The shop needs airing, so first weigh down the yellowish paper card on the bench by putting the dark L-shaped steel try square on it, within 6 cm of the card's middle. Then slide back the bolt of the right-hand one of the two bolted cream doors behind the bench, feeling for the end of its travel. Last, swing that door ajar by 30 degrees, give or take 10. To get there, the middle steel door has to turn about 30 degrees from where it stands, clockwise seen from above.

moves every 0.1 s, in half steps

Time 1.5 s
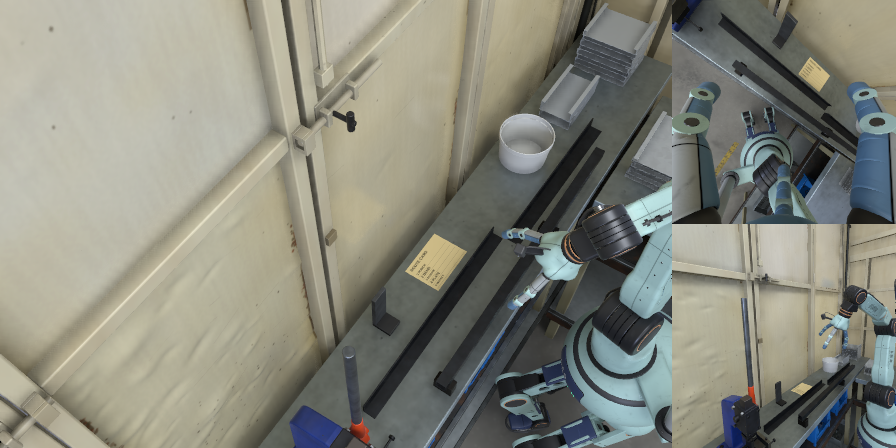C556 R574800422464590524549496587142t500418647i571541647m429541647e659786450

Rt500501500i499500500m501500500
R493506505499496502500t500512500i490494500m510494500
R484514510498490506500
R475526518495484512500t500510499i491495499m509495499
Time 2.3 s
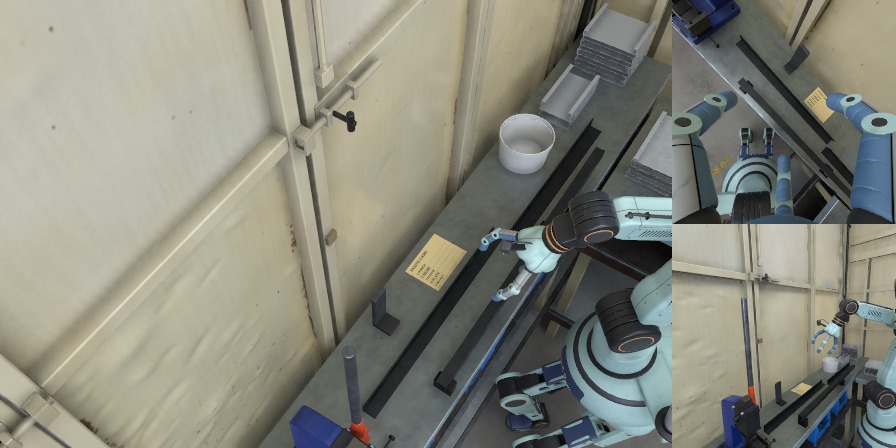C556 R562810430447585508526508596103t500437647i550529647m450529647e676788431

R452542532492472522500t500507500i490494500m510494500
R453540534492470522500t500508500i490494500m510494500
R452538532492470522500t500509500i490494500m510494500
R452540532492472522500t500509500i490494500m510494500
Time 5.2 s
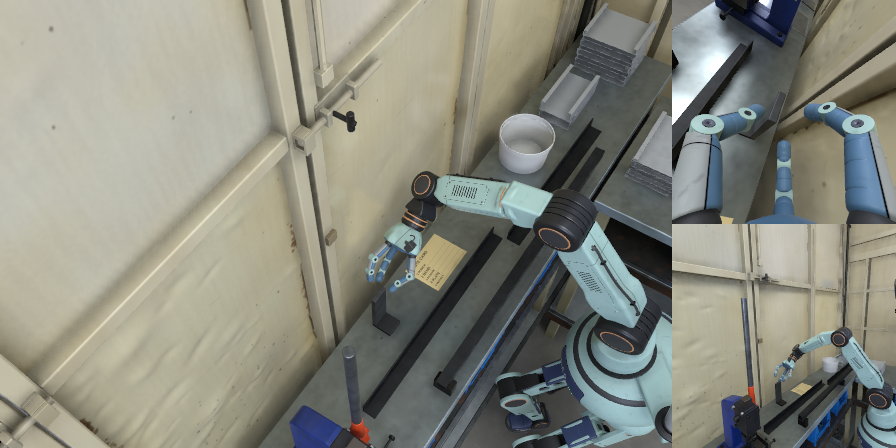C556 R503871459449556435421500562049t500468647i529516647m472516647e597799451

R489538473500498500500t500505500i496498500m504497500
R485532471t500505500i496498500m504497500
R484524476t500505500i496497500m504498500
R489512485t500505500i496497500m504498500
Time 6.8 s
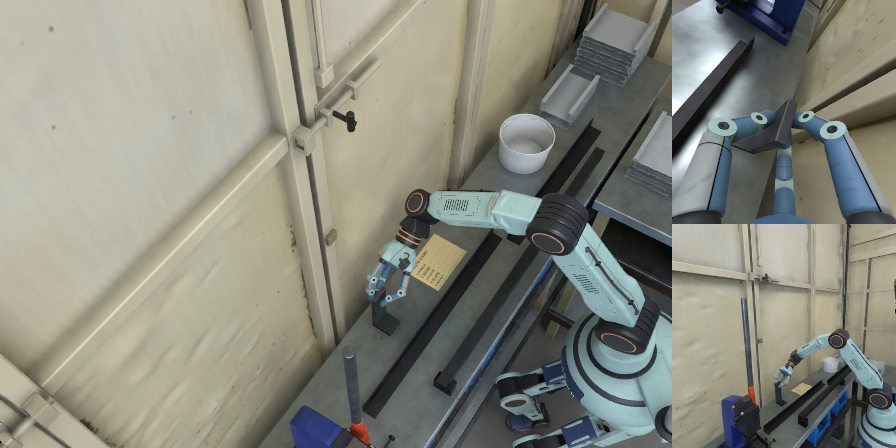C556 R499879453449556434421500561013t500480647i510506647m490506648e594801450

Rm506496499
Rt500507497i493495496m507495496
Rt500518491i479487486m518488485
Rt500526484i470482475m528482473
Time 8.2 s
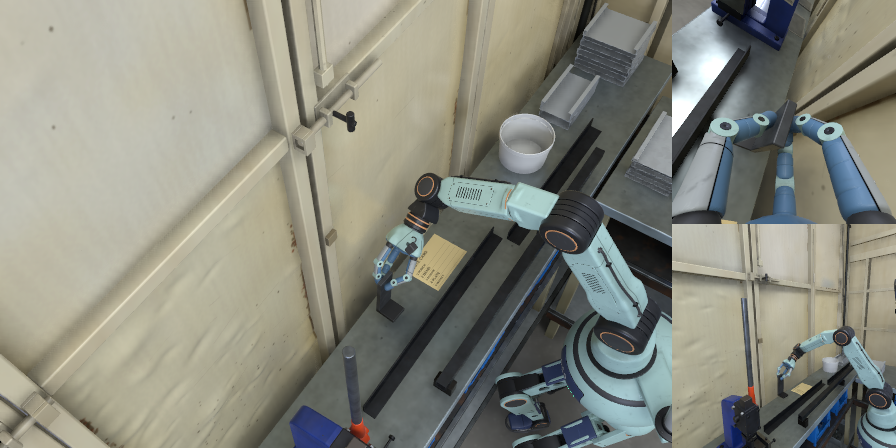C556 R503867457446556437424500565005t500483646i505505645m495505645e601796448

R568496581500522500500
R569498582498522499500
R567496578498520499500
R569496579500522500500
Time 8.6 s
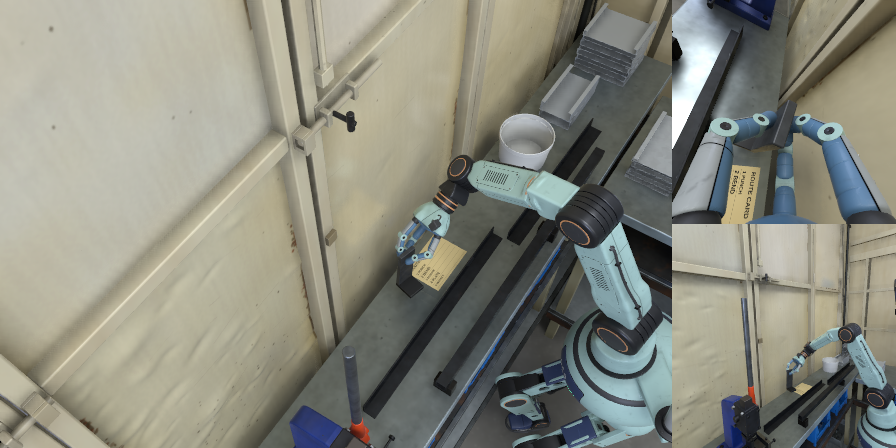C556 R519866477436556447437500577005t500483646i505505644m495505645e609793449

R568498581501522498500
R566498580500522497500
R564502576498520499500
R558506568500518500500
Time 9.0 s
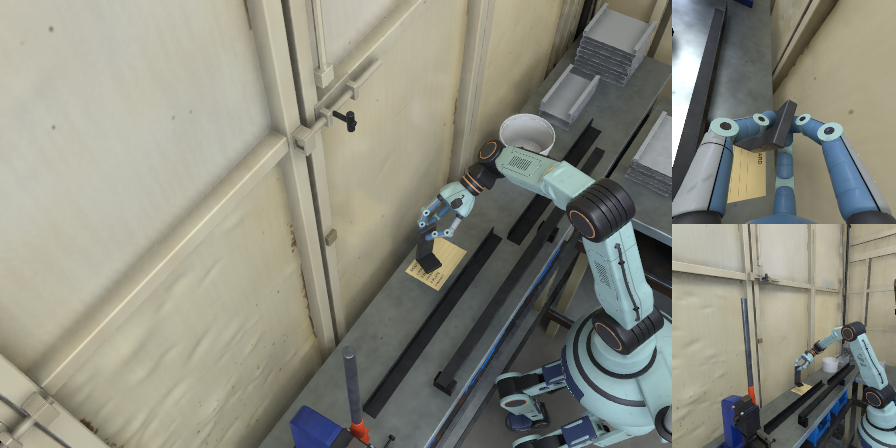C556 R532866492429556457449500586005t500483646i505505644m495505645e614791451

R536522541500512500500
R514534517
R502524504
hold
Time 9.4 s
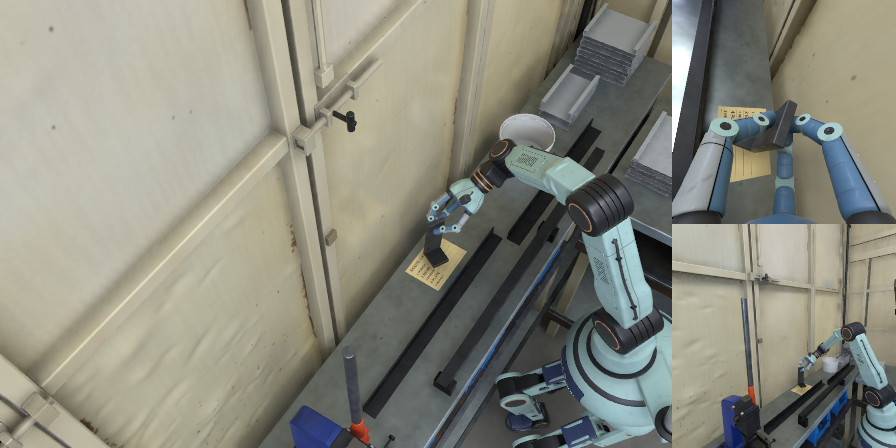C556 R538872500426556462455500589005t500483646i505505644m495505645e614792454

hold
hold
R501508498
R500520500
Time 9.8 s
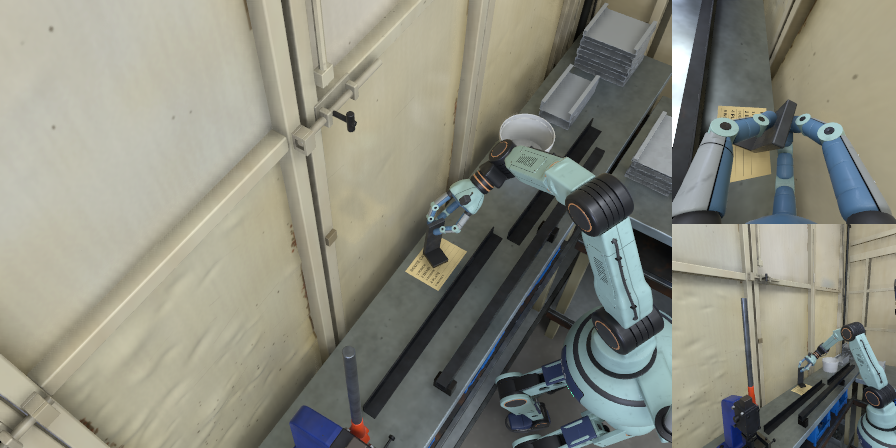C556 R538873500426556463455500589005t500483646i505505644m495505645e614792455

R502522501
R500520503
R499514504
R496508507
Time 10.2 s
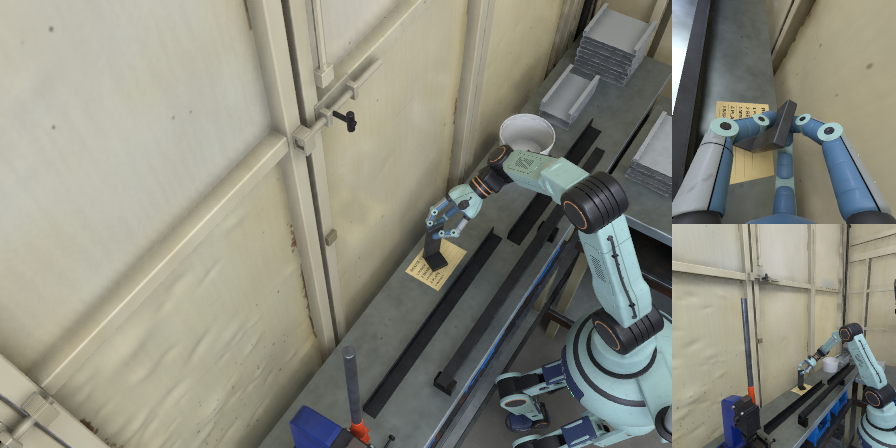C556 R538878500426556462455500589005t500483646i505505644m495505645e612794457

hold
hold
hold
R502504501t500514493i484490489m517489488
Rt500501500i499500500m501500500
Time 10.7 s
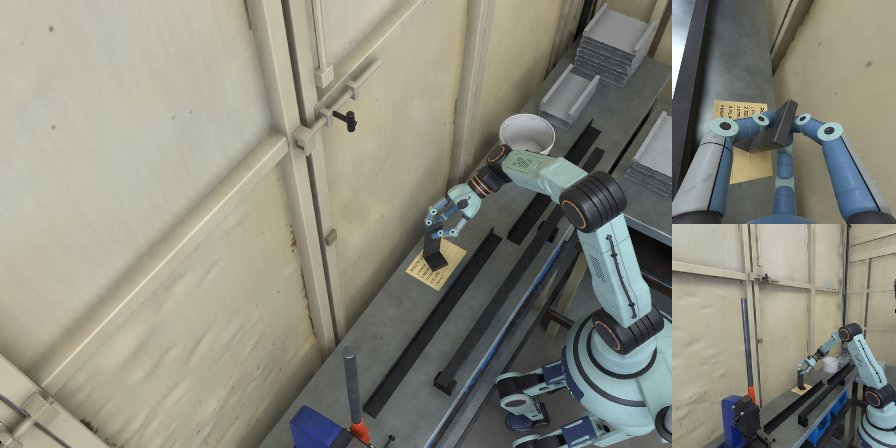C556 R537879501426556462455500589005t500482646i506505645m495505646e612794458

Rt500498500i501501500m498501500
Rt500497500i503502500m496502500
Rt500491499i512506500m486507500
Rt500479499i520511501m479511500
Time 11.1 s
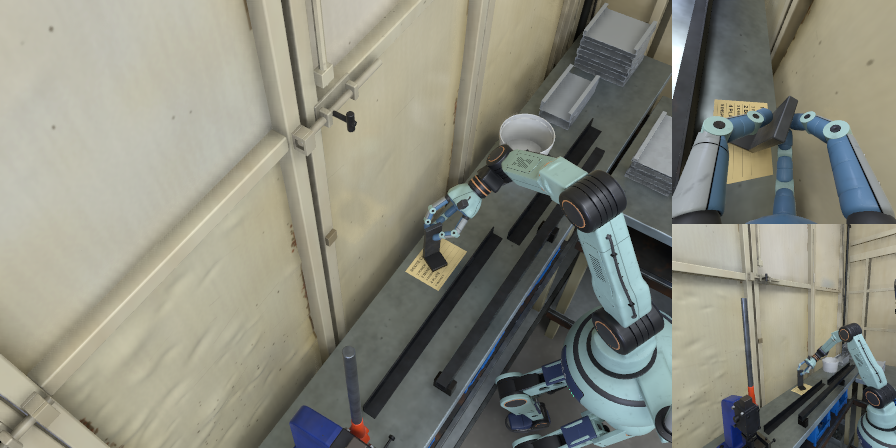C556 R538879501426556462455500589016t500477646i510507645m490507646e612794458

Rt500484500i518510501m481510501
Rt500495500i512506501
Rt500503500
Rt500504500i503501500
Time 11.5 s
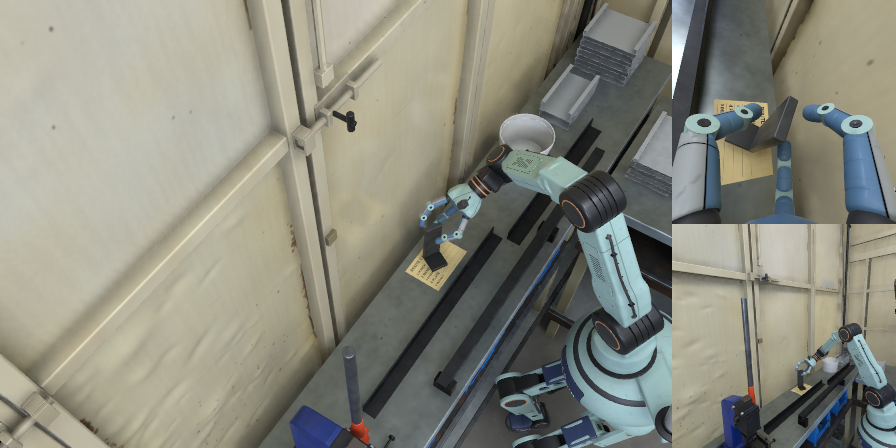C556 R538879501426556462455500589051t500465646i528517647m472517647e612794458

hold
Rm499500500
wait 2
R500496500
R500486500e501486498
R500472500e503472500
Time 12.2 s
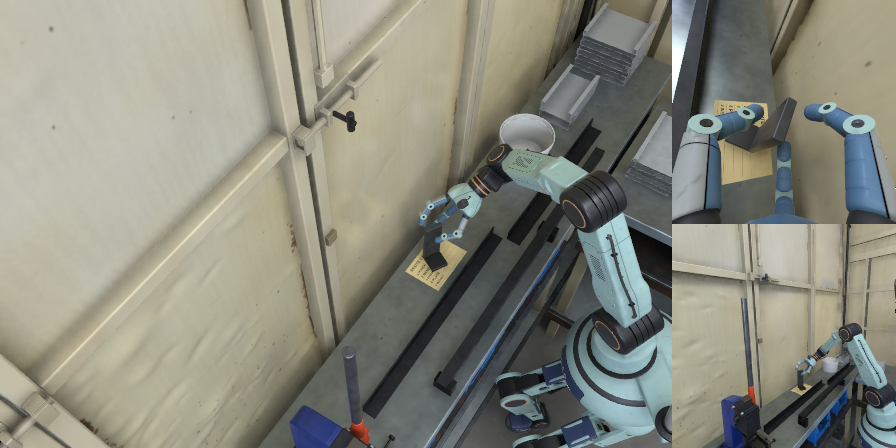C556 R538878501426556462455500589052t500466646i529517646m471517647e612793458

R497460500e503462500
R497450500e505458497
R500450500e505456497
R500456500e503456500
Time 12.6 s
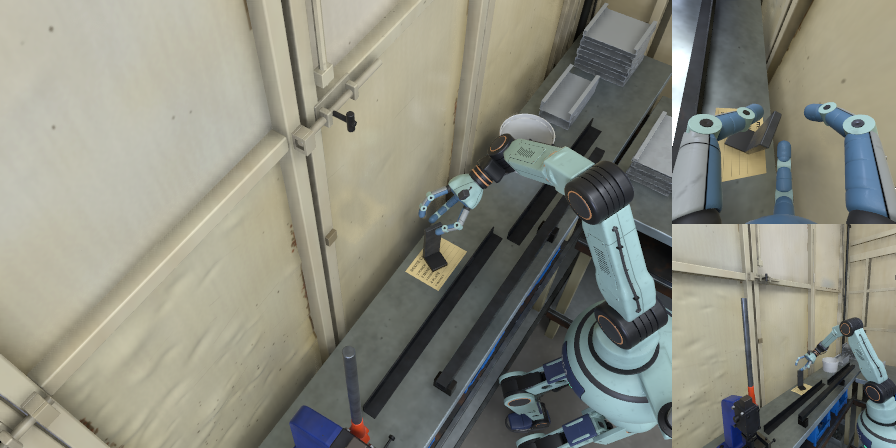C556 R537869501426556462455500589052t500466646i529517646m471517647e613785458

R498456499e503456500
R498460499e502458501
R500460500e500456503
R499458502e502454504
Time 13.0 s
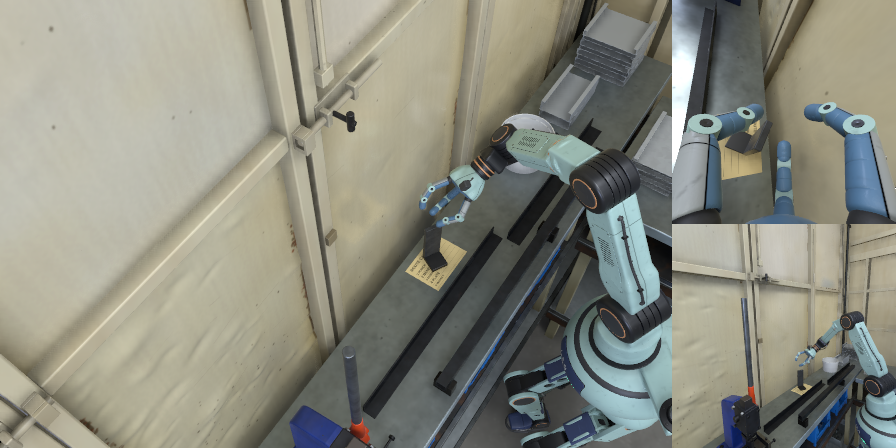C556 R537858501426556462455500589052t500466646i529517646m471517647e613775458

R497456500e502452504
R498458499e502452504
R500460500e502452507
R502466501e499454510
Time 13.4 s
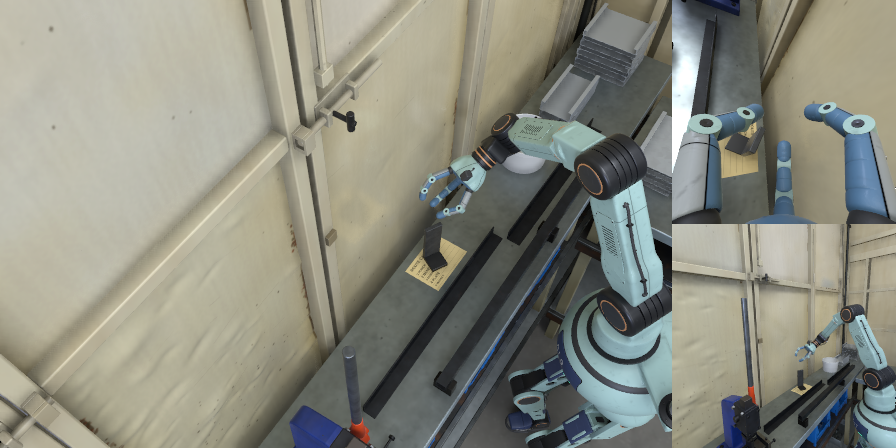C556 R537850501426556462455500589052t500466646i529517646m471517647e614765459

R502478501e498458514
R503494500e499474510
hold
R504502501
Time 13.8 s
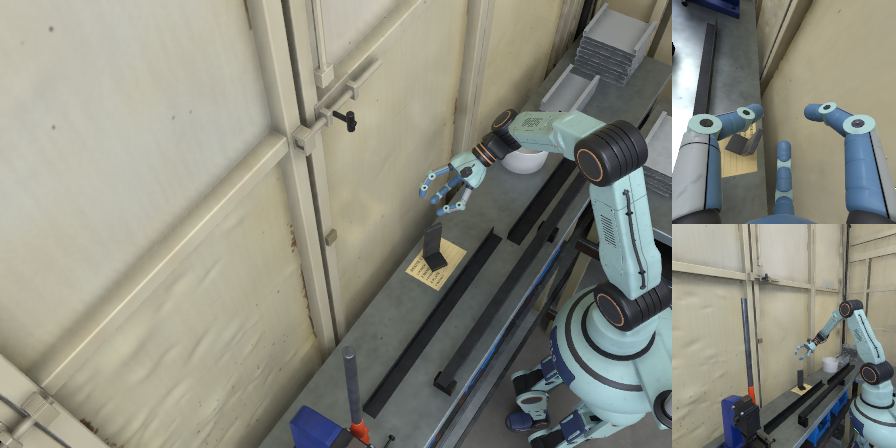C556 R537847501426556462455500589052t500466646i529517646m471517647e613759461

hold
hold
R486476488501504498500
R478450476501510498500
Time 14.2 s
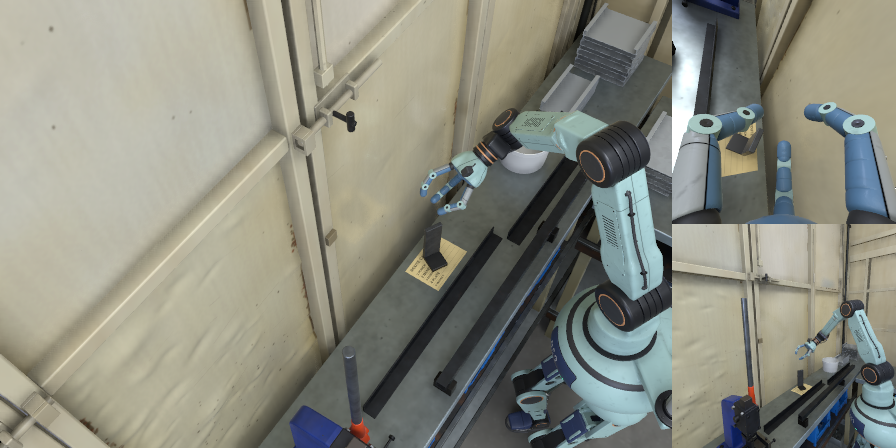C556 R537846501426556463455500589052t500466646i529517646m471517647e614758459

R474428465501514498500
R468414457500516497500
R464408456500518497500
R464408456501518498500
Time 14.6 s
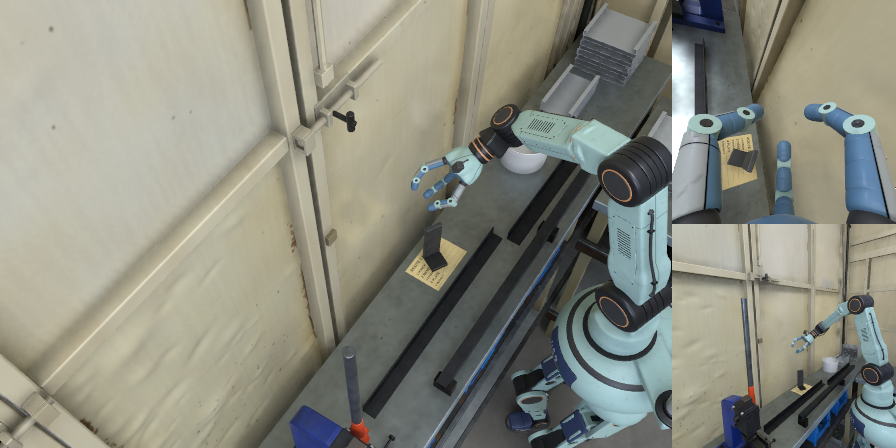C556 R531830494424558471465501594052t500466646i529517646m471517647e620753443

R464406456501518498500
R464406456501518498500
R464404456501518498500
R465406455501518498500
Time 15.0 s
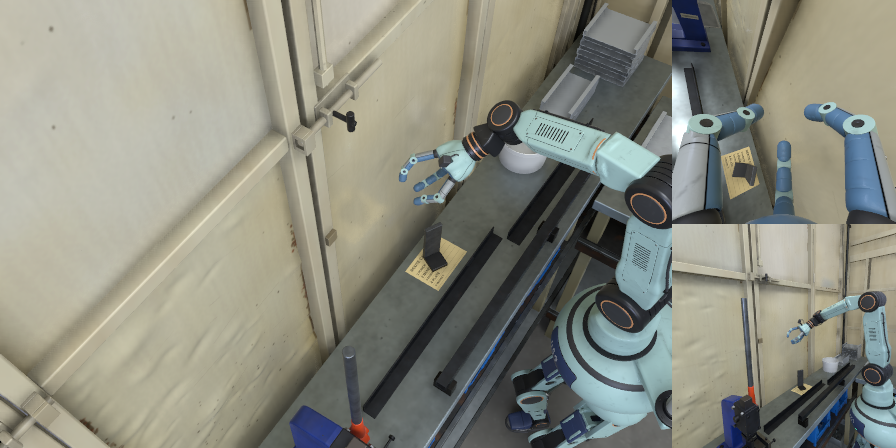C556 R522807483421560484480500598052t500466646i529517646m471517647e628750430

R468406454500518500500
R471406454500518503500
R473406454500516506500
R475404455501518508500
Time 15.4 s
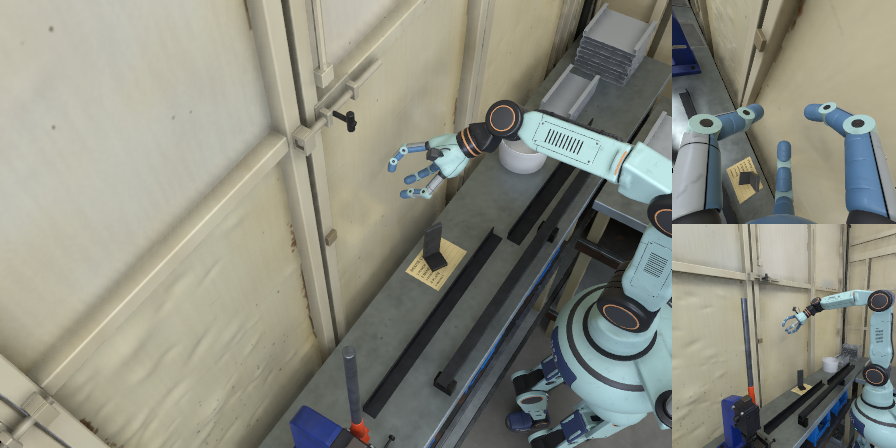C556 R515786473419558495493499600052t500466646i529517646m471517647e635750424

R478404455501518508500
R479404453502518510500
R483406455502518513500
R485404453503520515500
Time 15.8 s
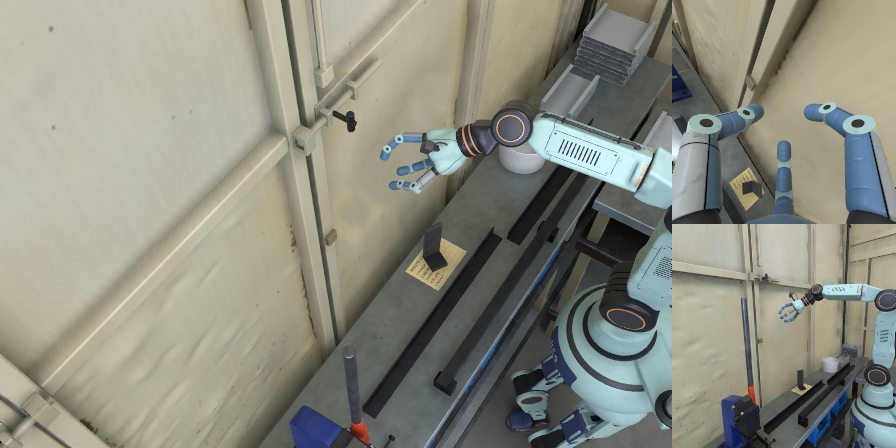C556 R510768465416554505505498600052t500466646i529517646m471517647e640750422

R488402453503520515500
R489402454503518518500
R491406455503518521500
R492406454503520521500
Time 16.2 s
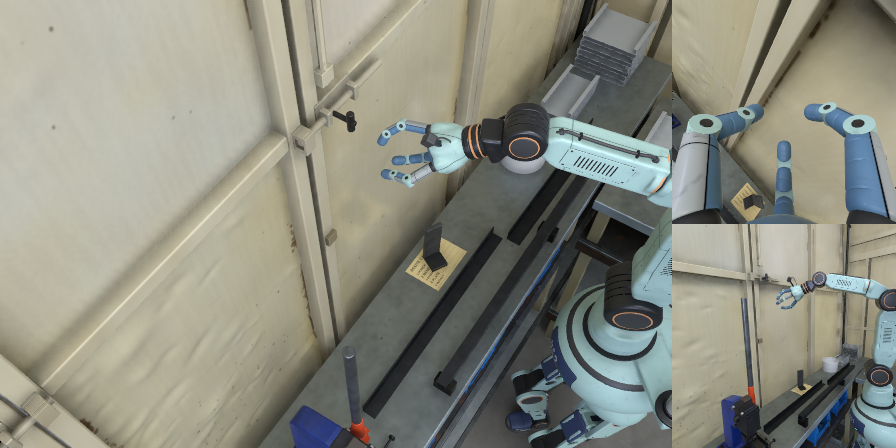C556 R507744454411541520521497598052t500466646i529517646m471517647e643750424

R493404452503520521500
R493402452505518522500
R492404454505518522500
R492412457504518519500
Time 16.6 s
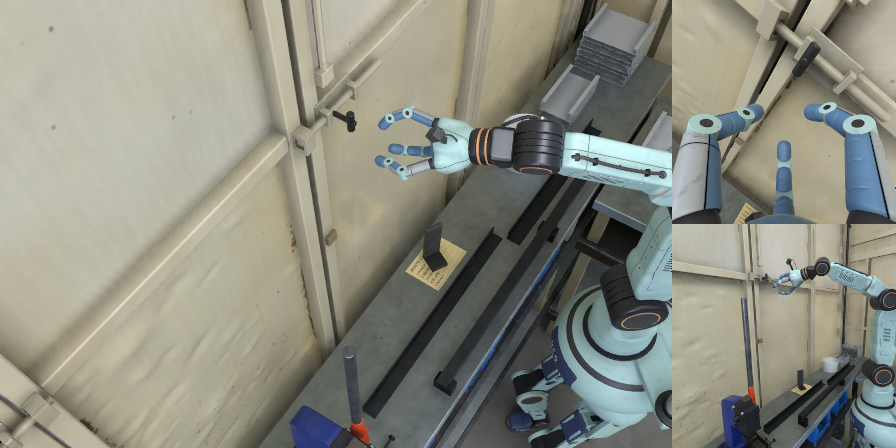C556 R506723443410526534534498594052t500466646i529517646m471517647e638749427

R493428465504516517500
R495446475502512513500
R498472487
hold
